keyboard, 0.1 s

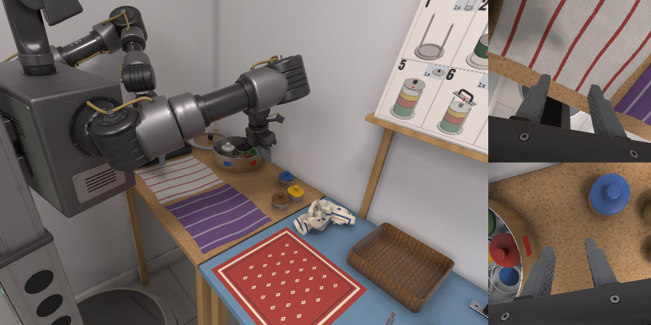R 100 516 954, 22 96 17, 62 0 -78, 36. L -279 511 895, 5 100 7, 80 0 -60, 46. Base. Camera 1418, 2 49 87, 100 -5 0

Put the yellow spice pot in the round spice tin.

R> d15 s17
